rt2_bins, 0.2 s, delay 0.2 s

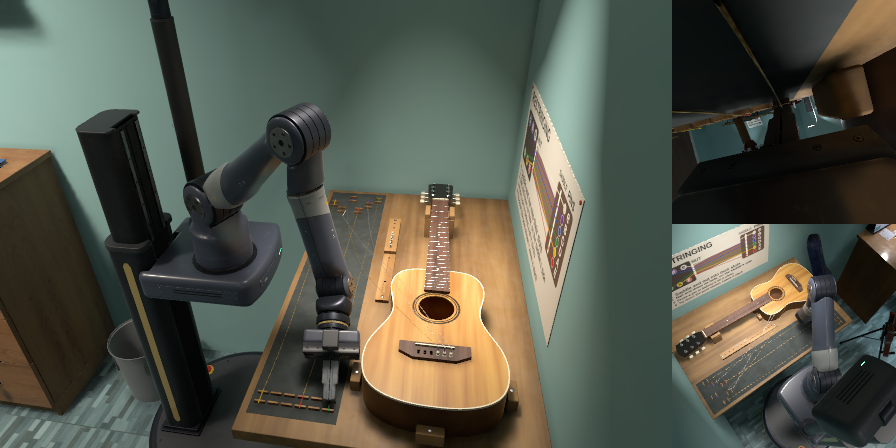R 402 -354 22, 10 -88 -45, 99 12 -1, 1. Base. Camera 569 -975 816, -18 82 -54, 98 19 -4

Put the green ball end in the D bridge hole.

0 129 136 156 141 123 121 255 128 128 128
